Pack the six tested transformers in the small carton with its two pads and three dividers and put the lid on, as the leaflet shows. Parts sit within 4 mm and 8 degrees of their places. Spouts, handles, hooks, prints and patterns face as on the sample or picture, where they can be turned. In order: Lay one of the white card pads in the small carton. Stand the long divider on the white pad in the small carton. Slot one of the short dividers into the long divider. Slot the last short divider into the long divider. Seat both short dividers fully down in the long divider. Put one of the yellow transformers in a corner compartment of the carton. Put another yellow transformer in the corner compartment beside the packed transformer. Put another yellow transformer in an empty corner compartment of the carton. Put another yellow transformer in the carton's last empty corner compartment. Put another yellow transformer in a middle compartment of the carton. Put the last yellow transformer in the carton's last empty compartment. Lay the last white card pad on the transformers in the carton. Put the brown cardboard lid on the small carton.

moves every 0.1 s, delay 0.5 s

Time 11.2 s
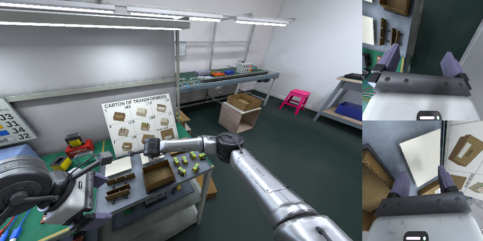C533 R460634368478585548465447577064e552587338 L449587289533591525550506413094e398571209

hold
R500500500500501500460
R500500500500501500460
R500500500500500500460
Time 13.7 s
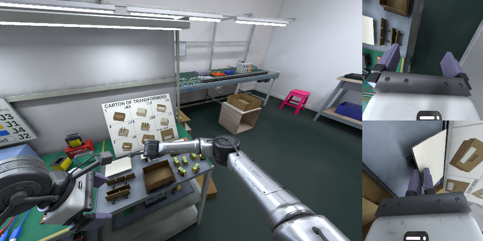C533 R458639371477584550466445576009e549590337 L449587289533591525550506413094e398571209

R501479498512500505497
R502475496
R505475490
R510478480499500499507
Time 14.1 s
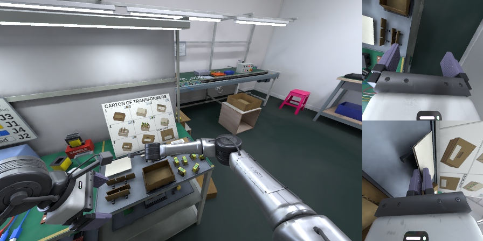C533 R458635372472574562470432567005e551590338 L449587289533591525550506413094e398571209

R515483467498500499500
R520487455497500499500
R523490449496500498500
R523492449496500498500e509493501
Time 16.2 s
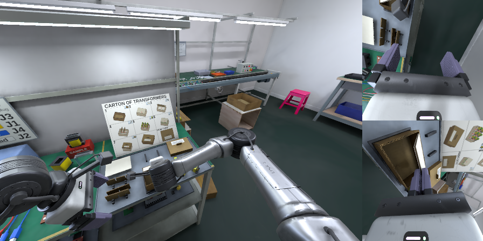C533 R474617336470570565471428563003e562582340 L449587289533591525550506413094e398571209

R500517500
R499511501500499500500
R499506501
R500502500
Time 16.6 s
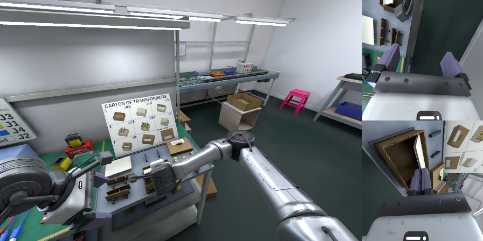C533 R474623337470570565471428564003e562585340 L449587289533591525550506413094e398571209

hold
hold
R500500501500500500521
hold
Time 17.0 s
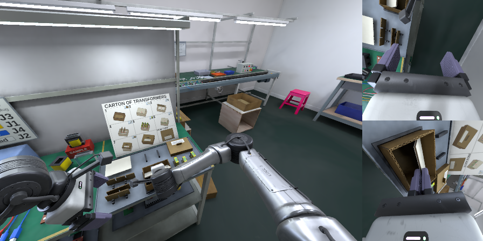C533 R474630337470570565471428563003e562589339 L449587289533591525550506413094e398571209

R500500500
hold
hold
hold
R500500501499500499500
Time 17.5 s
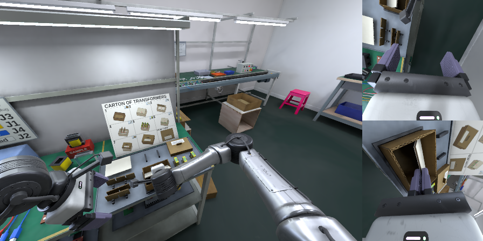C533 R474630337470570565470428563003e562589339 L449587289533591525550506413094e398571209

R497499506495500498500
R495498510490501496500
R496499508488501495500
R499501502488500494500
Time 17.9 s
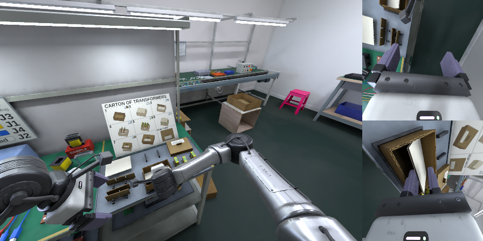C533 R474630337470570565470428563024e562589339 L449587289533591525550506413094e398571209

R502501495491499496500
R504501491494500497500
R505501489
R505500490
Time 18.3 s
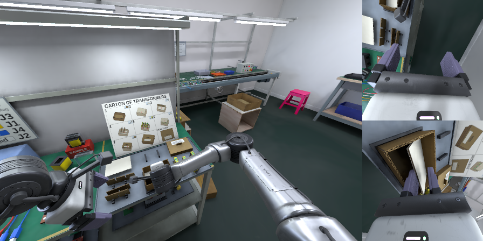C534 R473630339472575560469434569024e562588339 L449587289533591525550506413094e398571209

R504500494
hold
R500500500
hold
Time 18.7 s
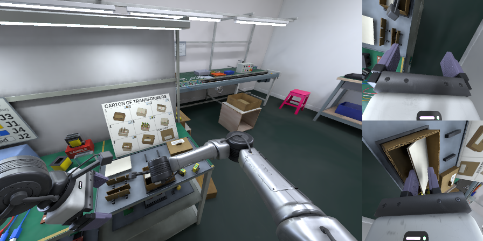C533 R473630338478584549465446577024e562587339 L449587289533591525550506413094e398571209

R499499500
R500495500
R498491500499500500500
R488490501497500501500
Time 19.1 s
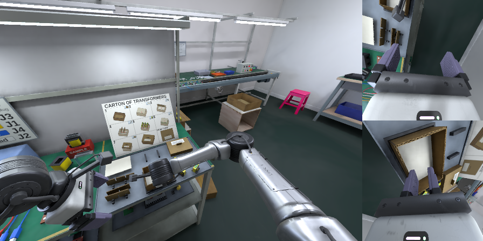C533 R475630335478585548465447577024e562587339 L449587289533591525550506413094e398571209

R475492502493500503485
R461497501485500506500e477500498
R452502502478500509500
R449505502475499511500
R449506501474498512500
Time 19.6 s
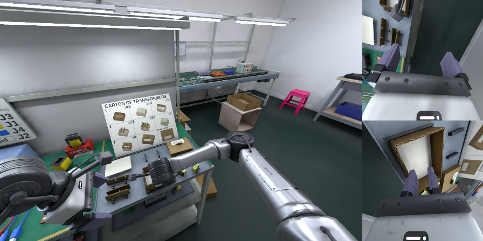C533 R474628335478585548465447577024e562586339 L449587289533591525550506413094e398571209

R450506501475497513500
R453505501477496512500
R462504501482495510500
R472503500487496508500
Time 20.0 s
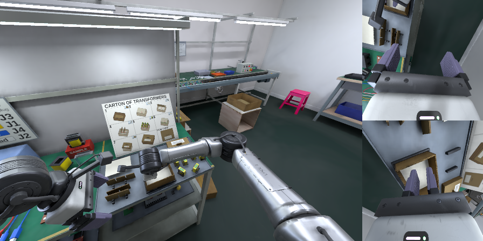C533 R459627336471591530468461587014e553587339 L449587289533591525550507413094e398571209

R484502500492498505500
R492501500496499503500
R497500501
hold
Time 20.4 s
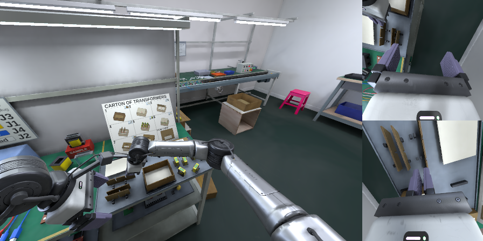C533 R438629336456589495469490594008e540593335 L449588289533591525550506413094e398571209

hold
R497505499
R493511498
R490516497
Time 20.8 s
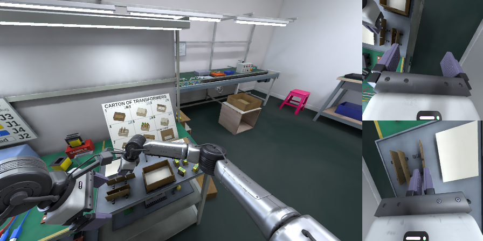C533 R430630336449584481465500594008e534597332 L449588289533591525550506413094e398571209

R490517497
R492513497
R496507499
R498502500
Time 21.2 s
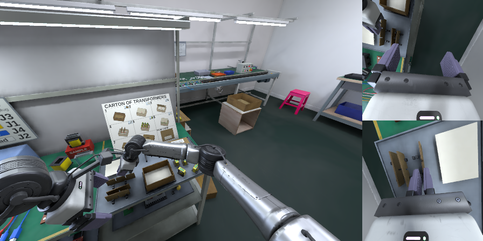C533 R429631336449584481465500594008e533597331 L449588289533591526550506413094e398571209

hold
hold
R500500500501500500497
hold
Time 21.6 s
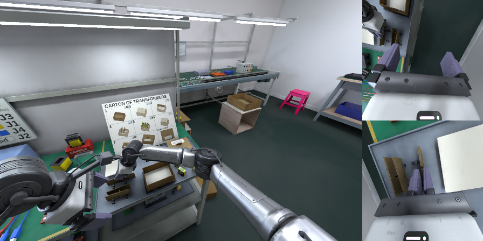C534 R425637335449584481465500594008e529600329 L449588289533591525550506413094e398571209

hold
hold
hold
hold
R500493500
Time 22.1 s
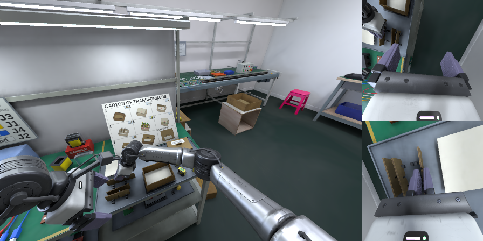C533 R425637335449584481465500594008e529600329 L449588289533591525550506413094e398571209

R500485500
R500476500
R502472500
R508472501500501500500
R517477503
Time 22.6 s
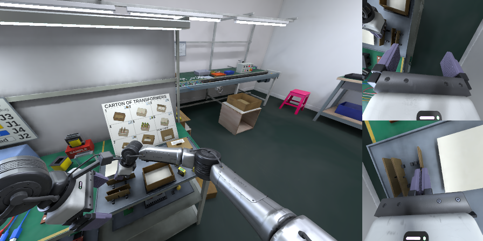C533 R425637335449584482465499594003e529600329 L449588289533591525550506413094e398571209

R532483505499503500500
R543488507499505500500
R549494509500505499500
R550498508500505499500
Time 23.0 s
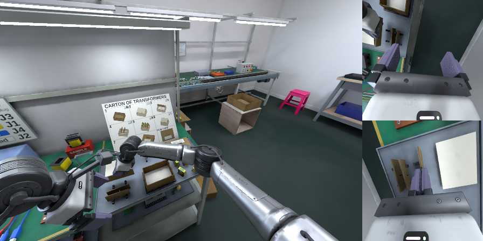C533 R425628335449584482465499594003e529596330 L449588289533591525550506413094e398571209

R549502508500506500500
R549504508500506500500
R548504508499505500500
R544504507499505500500
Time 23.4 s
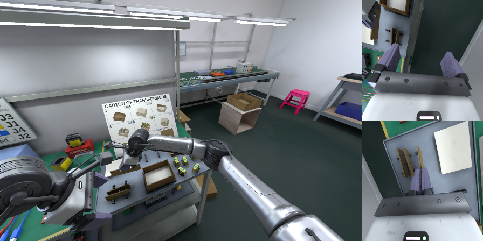C533 R437620337448584484470500595003e542593335 L449588289533591526550507413094e398571209

R536504506500504500500
R526504504500503500500
R515503503
R507502501
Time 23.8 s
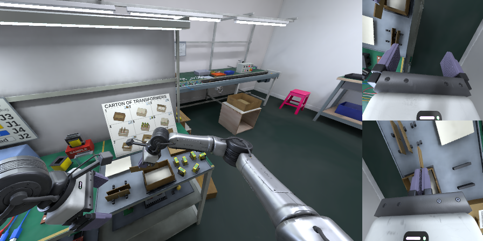C533 R458620340447584489478499598003e564593338 L449588289533591526550506413094e398571209

R502501501500500499500
hold
hold
hold
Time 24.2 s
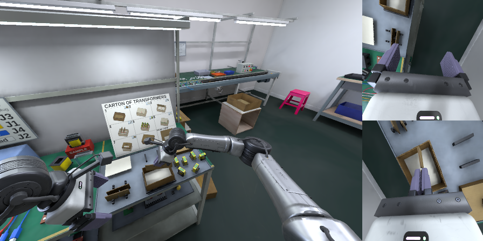C533 R474622343446584492484500599003e580592337 L449588289533591525550506413094e398571209

R492501496
R484502493500501500500
R485504493
R492504496
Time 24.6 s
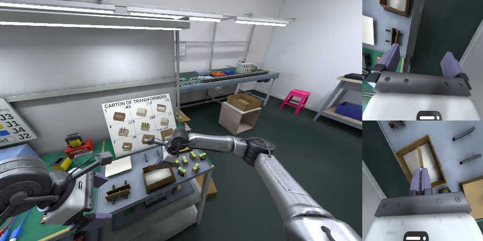C533 R476622344447584492484500599003e581592337 L449588289533591525550506413094e398571209

R498505499500498500500
R500506500500496501500
R500509499500492501500
R501512499500488500500
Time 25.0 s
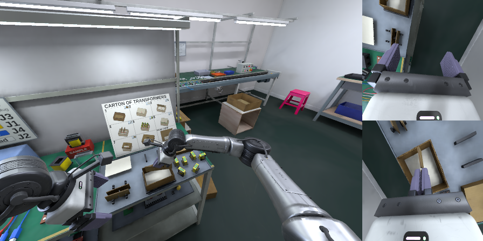C533 R472623342447584492485500599003e578593337 L449588289533591525550506413094e398571209

R501515499500485500500
R500516499500485500500
R500515499500490500500
R500514500500494500500
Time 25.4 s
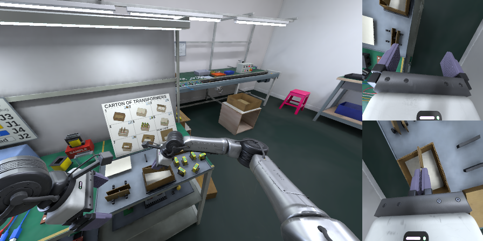C533 R471626341446584490481500598003e576594337 L449588289533591525550507413094e398571209

R500511500
R500506500
hold
hold
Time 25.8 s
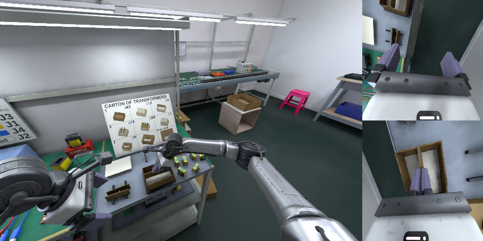C533 R471632341449584479462500592003e575597337 L449588289533591525550506413094e398571209

hold
R500500500500500500507
hold
hold
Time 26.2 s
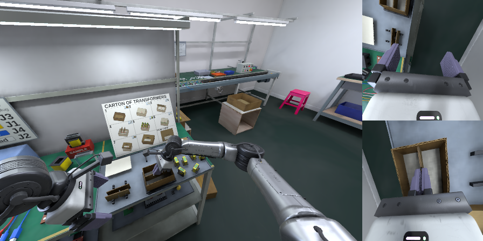C533 R471636341450584478458500591003e574599336 L449588289533591525550506413094e398571209

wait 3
R500495500
R500487500e500490503
R494482498e495491503
R484484494e484494503
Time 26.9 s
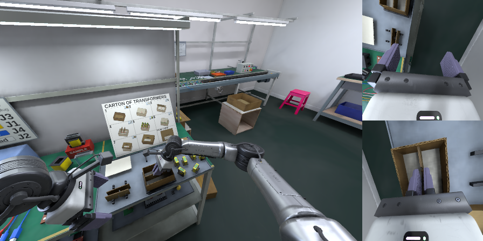C533 R471636341450584478458500591009e574599336 L449588289533591525550506413094e398571209

R472490487
R461495482500501499500
R456497480
R454499480
R455500481
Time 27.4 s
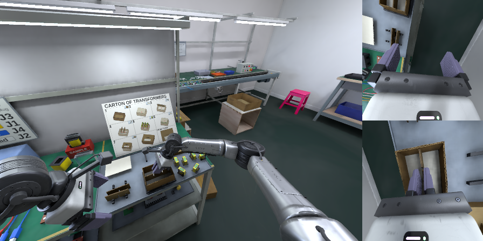C534 R470631340450584478459500591009e574596337 L450587289533591525550506413094e398571209

R457501481500501500500
R463501483
R471501487
R481501492
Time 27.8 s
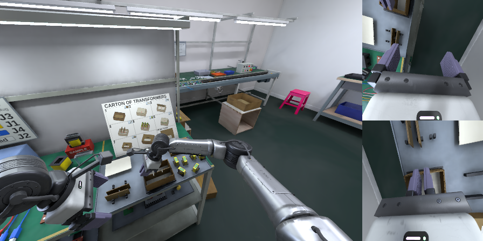C533 R455628334451584478459500591009e559596337 L449587289533591525550506413094e398571209

R490501495
hold
R499500500
hold
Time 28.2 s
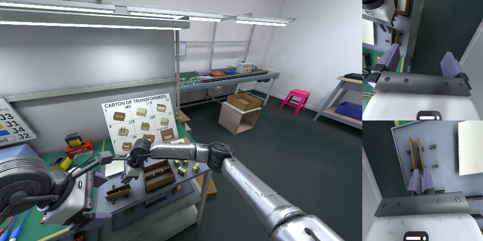C533 R437628326451584478460500592009e541597334 L449587289533591525550506413094e398571209

hold
hold
R498505499
R495511497500499500500
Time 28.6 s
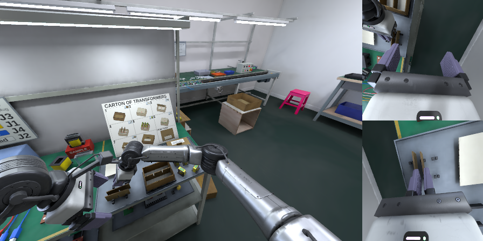C533 R432628323451584478460500592009e536597332 L449587289533591525550506413094e398571209

R491516495
R490517495
R492513497
R496507499
hold
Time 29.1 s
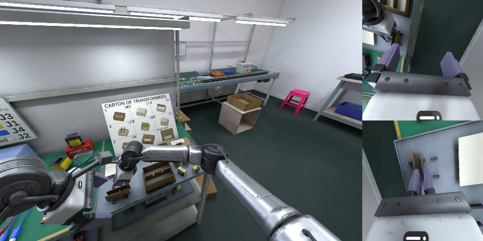C533 R431629323451584479460500592009e535597332 L449587289533591525550506413094e398571209

hold
R500500500500500500497
hold
hold
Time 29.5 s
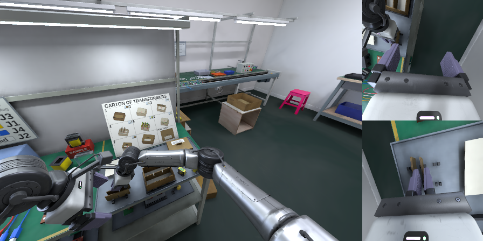C533 R428635321451584478459500591009e532600330 L449587289533591525550506413094e398571209

hold
R500500500500500500497
hold
hold
R500493500500500500504
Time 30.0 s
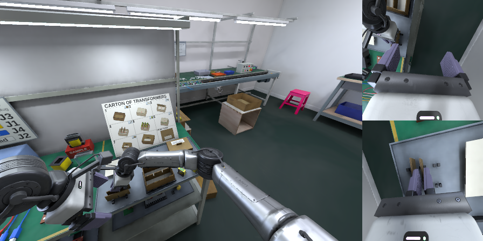C533 R427636321451584478459500591008e532600330 L449587289533591525550506413094e398571209

R500485500
R500476500
R502472501
R511474504500504500500
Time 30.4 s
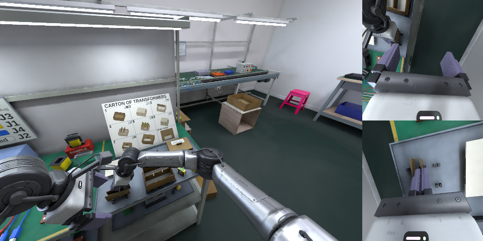C533 R427636321451584478459500591002e532600330 L449587289533591525550506413094e398571209

R523479509500509499500
R535485516500520499500
R542490520500529500500
R545494521500533500500
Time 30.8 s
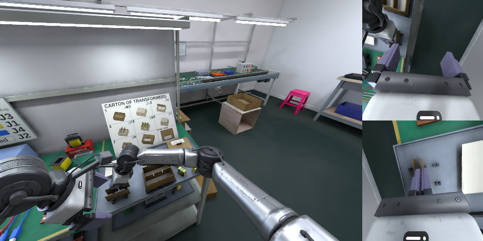C533 R427630321451584478459500591002e532598330 L449587289533591525550506413094e398571209

R546497520500534500500
R545499520500535500500
R545500521500535500500
R545501520500533500500
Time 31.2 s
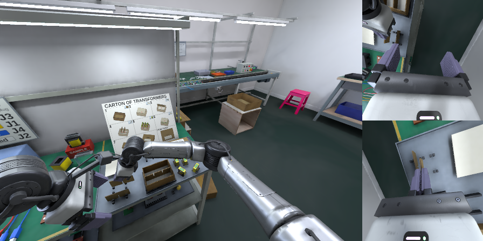C533 R436621325449585486474500597002e541593335 L449587289533591526550507413094e398571209

R542503519500531500500
R534504515499526500500
R525504511499519500500
R515503506500511500500
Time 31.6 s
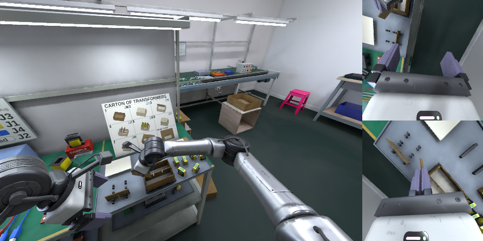C533 R455619334448584513523500597002e560591338 L449587289533591526550506413094e398571209

R507502503500506499500
R502501501
hold
hold
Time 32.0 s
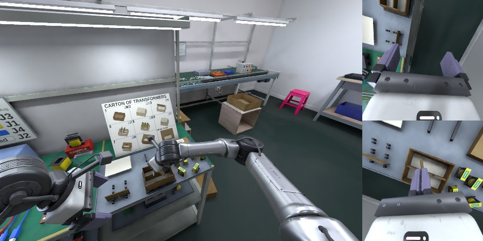C533 R473620342458584534563500578002e572592338 L449587289533591525550506413094e398571209

R498502504e500496501
R497504507500500501500e499499500
R497504506e501500500
R499505503500501500500e500501500
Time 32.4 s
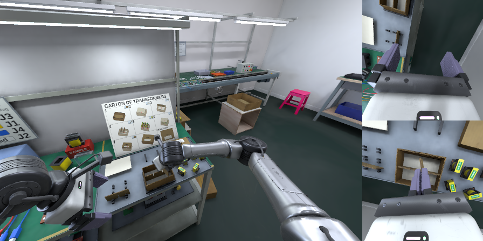C533 R477621344463585538572500570002e575592338 L449587289533591525550506413094e398571209

R500504501501507500500e495503500
R501504501500513500500
R501504501500517500500
R502505501500519500500
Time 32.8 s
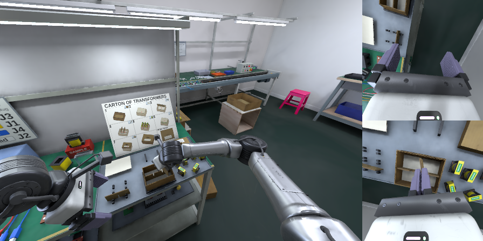C533 R477622345462584538571500570002e574591338 L449587289533591525550506413094e398571209

R501508501500517500500
R501511501500512500500
R500514500
R500516500
